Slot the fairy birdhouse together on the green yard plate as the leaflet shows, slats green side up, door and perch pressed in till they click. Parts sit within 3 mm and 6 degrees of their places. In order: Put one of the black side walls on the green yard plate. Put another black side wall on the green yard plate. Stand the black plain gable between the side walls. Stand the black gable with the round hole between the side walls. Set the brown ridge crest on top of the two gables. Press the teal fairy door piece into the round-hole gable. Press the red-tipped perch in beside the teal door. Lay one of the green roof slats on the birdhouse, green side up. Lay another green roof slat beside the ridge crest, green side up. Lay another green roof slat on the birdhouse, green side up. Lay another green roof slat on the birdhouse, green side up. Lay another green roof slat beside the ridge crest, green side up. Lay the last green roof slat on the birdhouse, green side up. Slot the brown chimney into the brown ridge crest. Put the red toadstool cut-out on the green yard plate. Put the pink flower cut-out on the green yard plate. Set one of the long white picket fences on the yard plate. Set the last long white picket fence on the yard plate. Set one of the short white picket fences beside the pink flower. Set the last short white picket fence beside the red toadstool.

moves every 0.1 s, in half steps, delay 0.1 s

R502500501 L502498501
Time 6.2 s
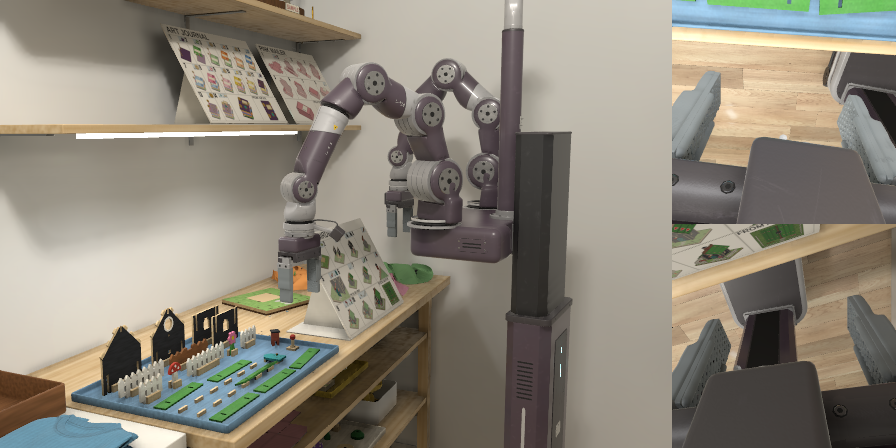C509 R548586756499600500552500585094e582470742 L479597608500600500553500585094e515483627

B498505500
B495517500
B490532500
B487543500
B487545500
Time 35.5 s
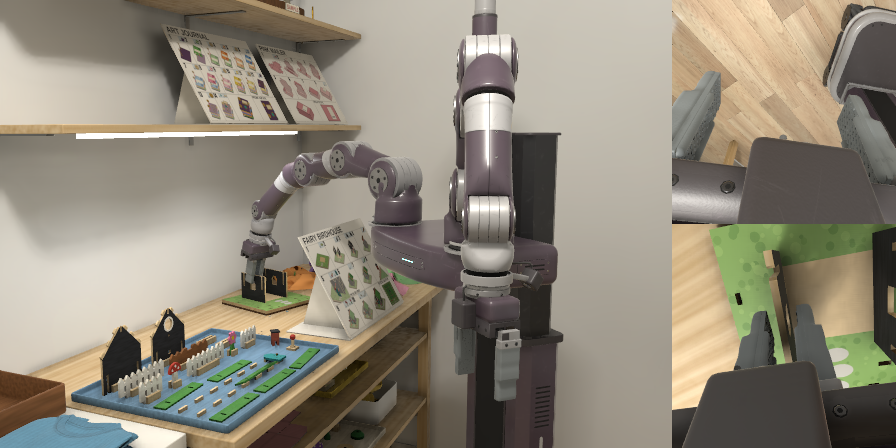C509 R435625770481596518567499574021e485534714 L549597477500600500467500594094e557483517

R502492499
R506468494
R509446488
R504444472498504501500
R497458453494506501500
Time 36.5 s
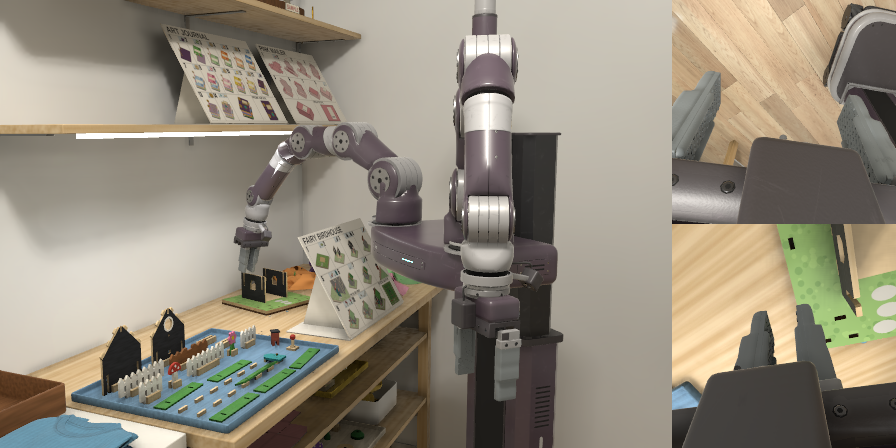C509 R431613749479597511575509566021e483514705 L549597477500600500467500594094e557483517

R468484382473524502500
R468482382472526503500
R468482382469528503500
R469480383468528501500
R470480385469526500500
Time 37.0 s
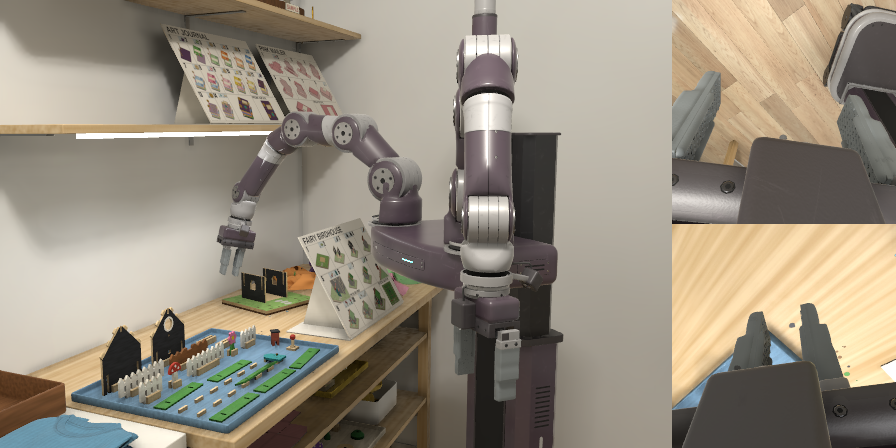C509 R422609719477597494587524544027e478506694 L549597477500600500467500594094e557483517

R469480388469526500500
R472480388468526498500
R471480391467526496500
R471480391467526496500
R470480389466526495500
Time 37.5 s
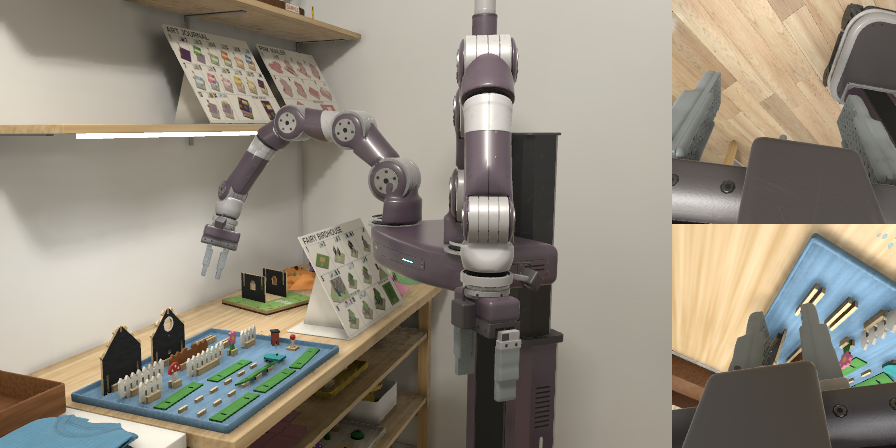C509 R414604690474593475594530515027e475503684 L549597477500600500467500594094e557483517

R469480388468526494500
R469482388467524492500
R468482386467524492500
R467484384469524491500
R467486384470522490500
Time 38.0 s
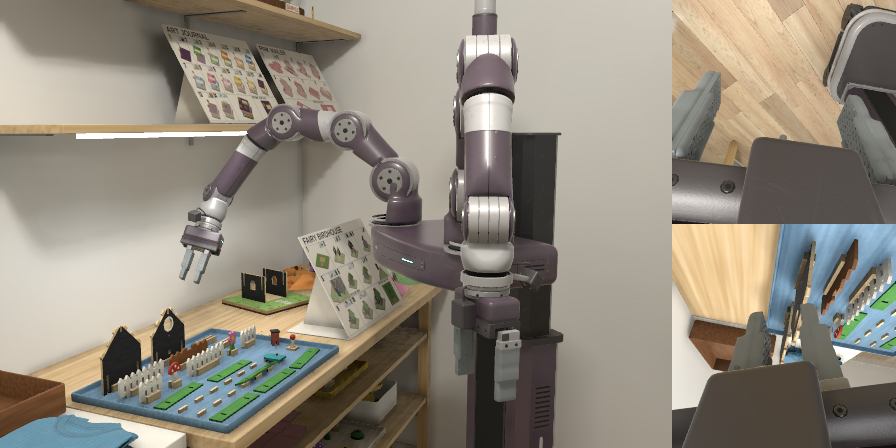C509 R406600661473585456596523485027e470503674 L549597477500600500467500594094e557483517

R469492383471520492500
R470498385471518492500
R468506386474516492500
R468516390476514491500
R469530399481512493500
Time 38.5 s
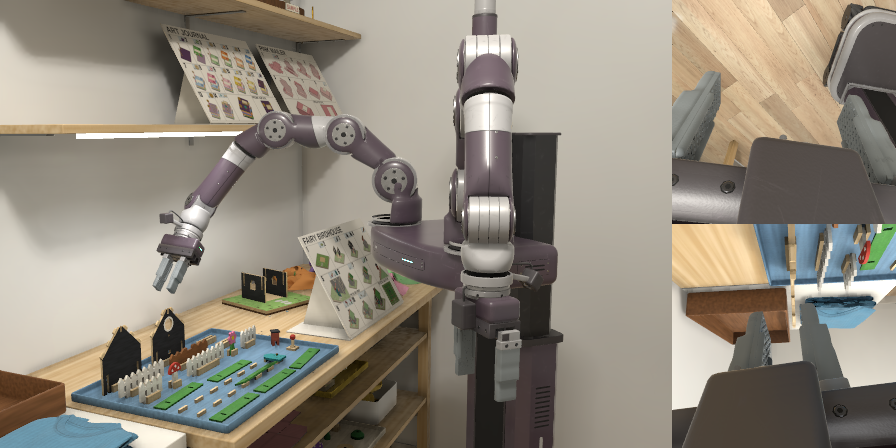C509 R397600629471575441593507463027e464511659 L549597477500600500467500594094e557483517

R472538416486508497500
R477538439492506498500
R485534460
R492522479
hold
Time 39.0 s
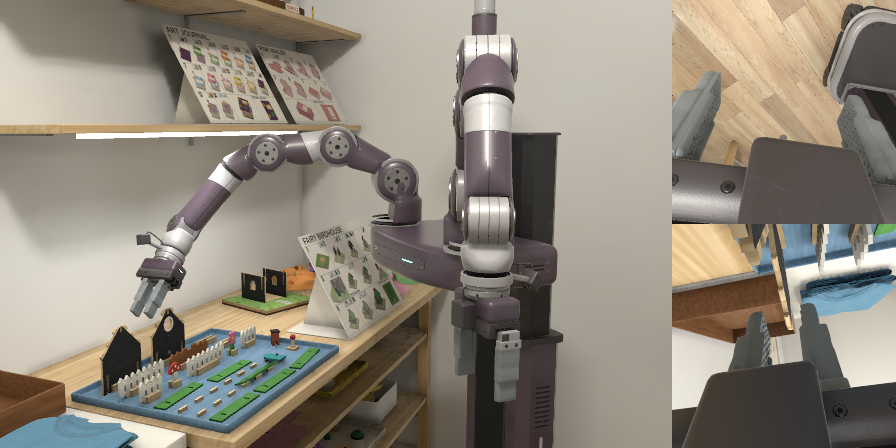C509 R391609612471571436591500458027e460521652 L549597477500600500467500594094e557483517

hold
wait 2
R501498502
R500498504
hold
hold
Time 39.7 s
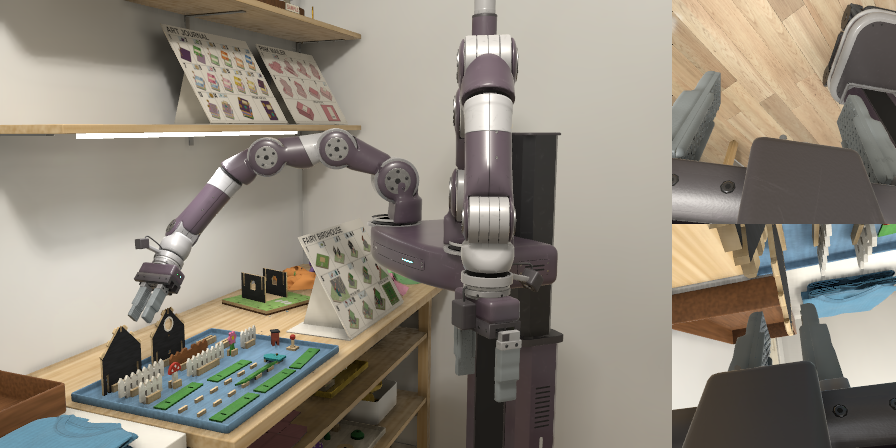C509 R390610611470571436591500458027e460523651 L549597477500600500467500594094e557483517

hold
R497514490
R491528477
R487540468500498500500
R485542464
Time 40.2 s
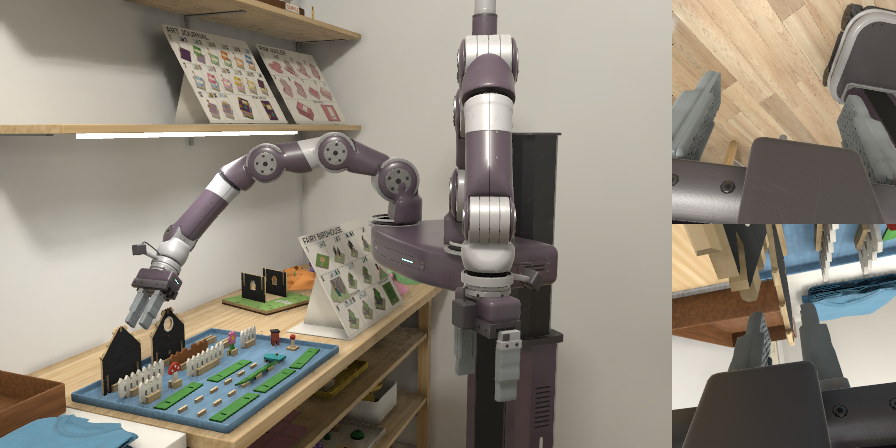C509 R389615607471571436591500459027e458529649 L549597477500600500467500594094e557483517

R485544464
R485540467
R488534472
R491528477
R494520483
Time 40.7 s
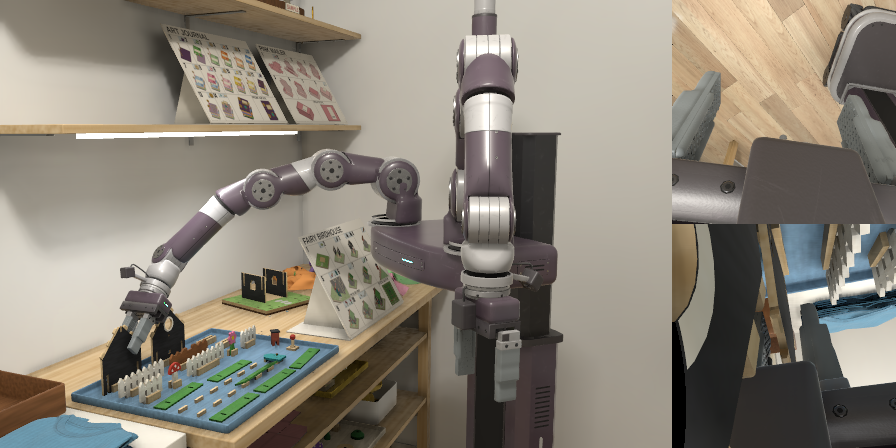C509 R385625600471571436591500459027e457541645 L549597477500600500467500594094e557483517

R497512490
R498504497
hold
hold
R501498502500500500473
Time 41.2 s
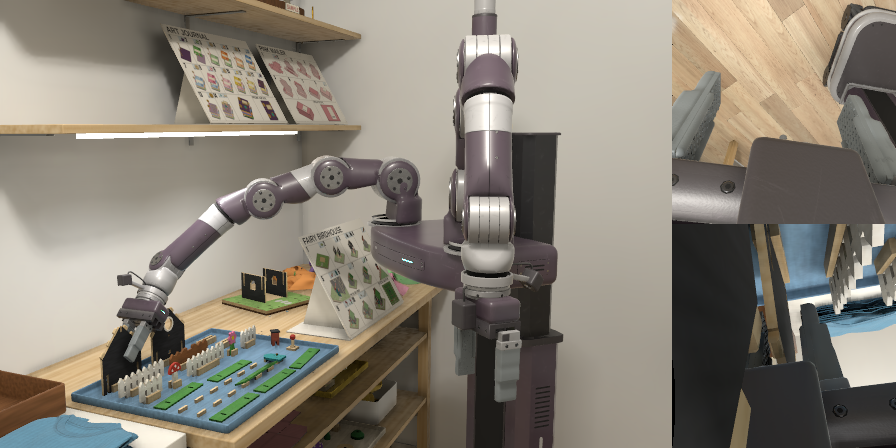C509 R384627598471571436591500459027e458547644 L549597477500600500467500594094e557483517

hold
hold
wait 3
R503490501
R503482501
R503472501
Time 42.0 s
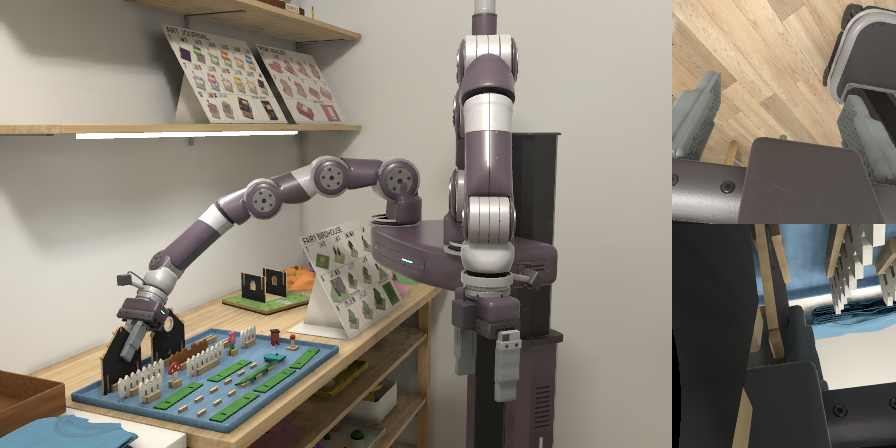C509 R384626597471571436591501459009e457545643 L549597477500600500467500594094e557483517

R501466502498502501500
R499460503495504508500
R498458508494506518500
R495462515492510526500
R494466525490514530500
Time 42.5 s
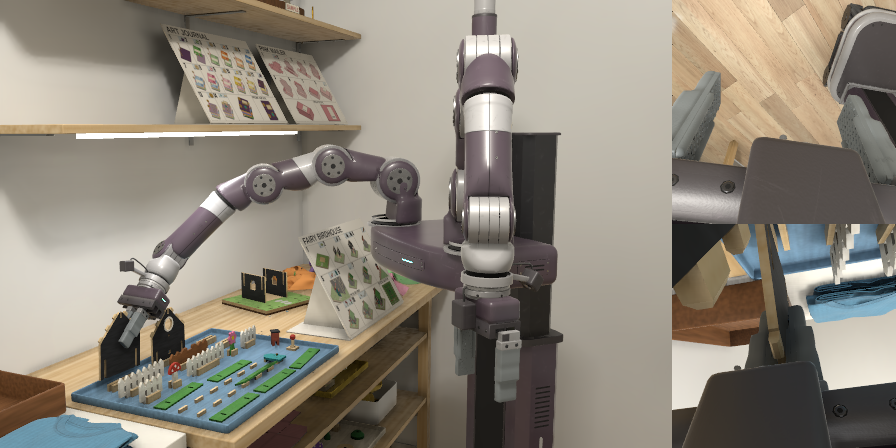C509 R383618598465567435590505456009e458537644 L549598477500600500467500594094e557483517

R495468538491514520500
R495466550497512507500
R499470545503504486500
R503476540508498471500
R504474542510494470500
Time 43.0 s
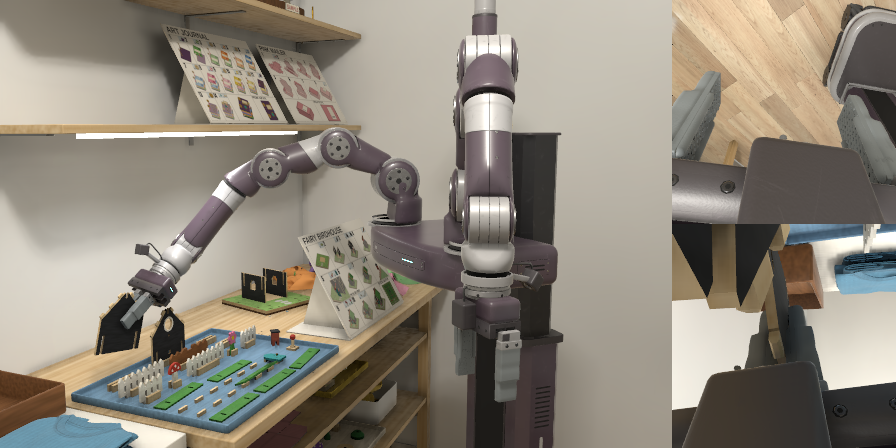C509 R382610607452560437584512447009e461528649 L549597477500600500467500594094e557483517

R506472548509496476500
R504468549507498484500
R502470546
R501482528
R500492512
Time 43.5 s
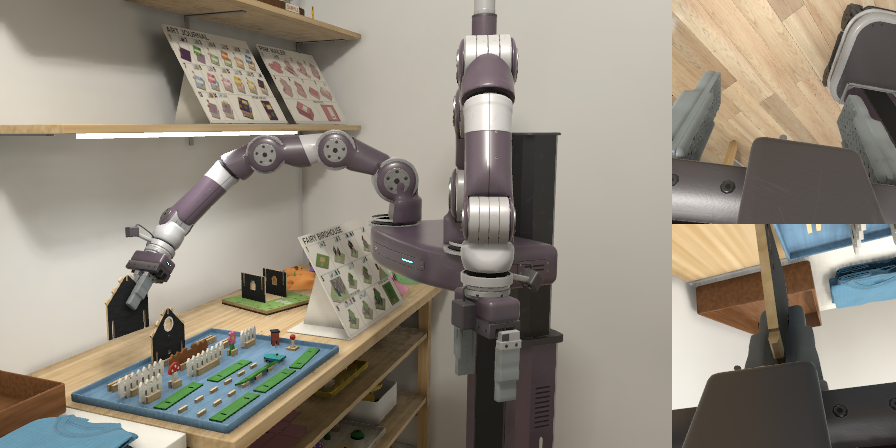C509 R383604618464572440586501450009e459521654 L549597477500600500467500594094e557483517

R501498502
hold
hold
B497497500
B492492500
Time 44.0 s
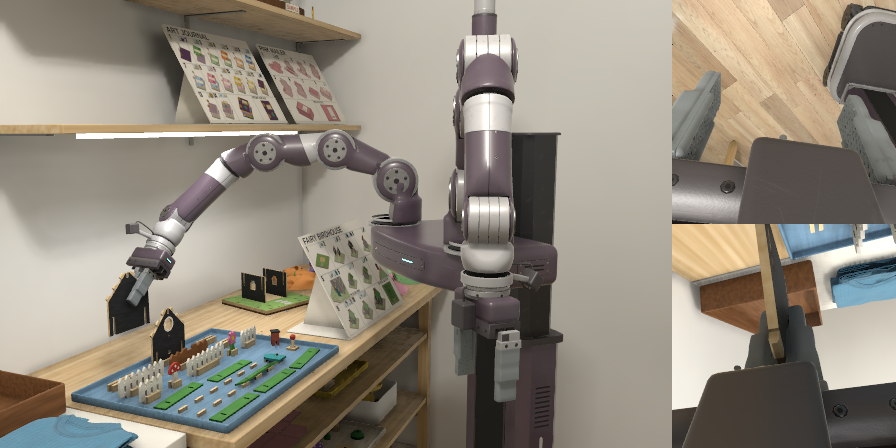C509 R382603620465572440586500450009e459520655 L549597477500600500467500594094e557483517

B486485500
B479479500
B473473500
B468468501
B464463501
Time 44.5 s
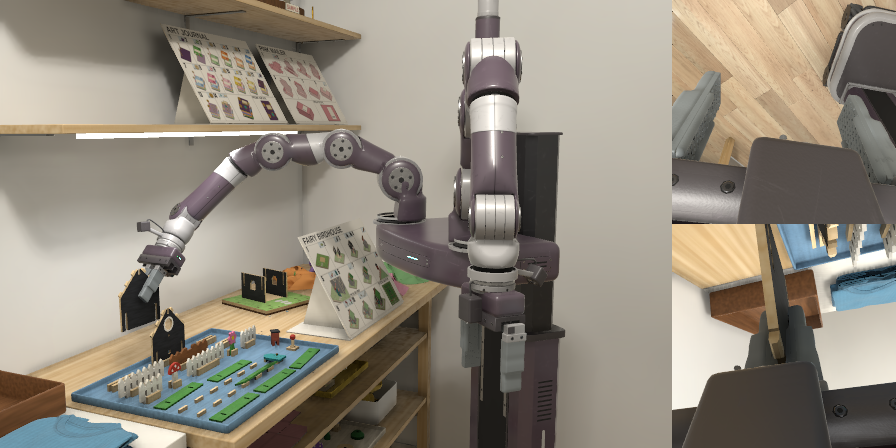C509 R387603630465572440586500450009e464520666 L554597487500600500467500594094e563482528

B460460500
B456456500
B452452501
B450449501
B449448500
